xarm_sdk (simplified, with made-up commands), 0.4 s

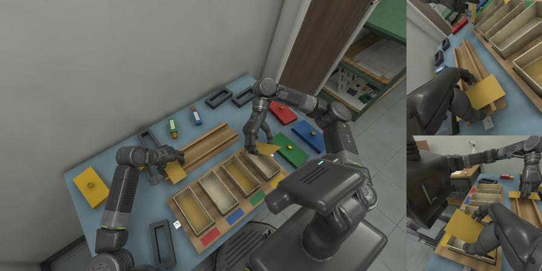R 381 -167 927, -68 0 -73, 0 100 0, 60, tips 15 9 124, 24 84 125, 6 84 125, -10 41 64, -21 39 58. L 554 144 839, 0 -1 -100, -1 100 -1, 71, tips 15 -4 124, 24 -90 125, 6 -90 125, -10 -41 66, -21 -39 60. Base. Camera 206 227 1586, 45 -31 -84, -58 -81 -1
right.set_servo_cartesian([380.5, -167.5, 926.8, 179.9, -43.2, 179.8])
right.set_gripper_position(532)
right.move_thumb(15.1, 8.9, 124.4)
right.move_index(24.0, 83.7, 125.3)
right.move_middle(6.2, 84.3, 125.0)
right.move_ring(-9.9, 40.8, 63.7)
right.move_little(-20.9, 39.0, 57.8)
left.set_servo_cartesian([553.7, 144.2, 839.5, -179.5, 0.1, -179.6])
left.set_gripper_position(628)
left.move_thumb(14.8, -3.9, 124.2)
left.move_index(23.7, -89.6, 125.3)
left.move_middle(6.3, -90.0, 125.4)
left.move_ring(-10.3, -40.7, 65.9)
left.move_little(-21.4, -39.2, 59.5)
base.move(0.0, 0.0, 0.0)

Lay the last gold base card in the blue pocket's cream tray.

right.set_servo_cartesian([378.6, -166.1, 894.4, 179.6, -42.5, 180.0])
right.set_gripper_position(505)
right.move_thumb(15.2, 10.9, 124.4)
right.move_index(23.9, 82.7, 125.3)
right.move_middle(6.2, 83.6, 125.0)
right.move_ring(-10.0, 40.4, 64.0)
right.move_little(-20.6, 38.9, 57.7)
left.set_servo_cartesian([553.3, 143.8, 832.3, -179.5, 0.1, -179.6])
left.set_gripper_position(525)
left.move_thumb(14.8, -9.9, 124.2)
left.move_index(23.6, -84.4, 125.3)
left.move_middle(6.3, -85.3, 125.4)
left.move_ring(-10.3, -39.7, 65.9)
left.move_little(-21.1, -39.2, 59.6)
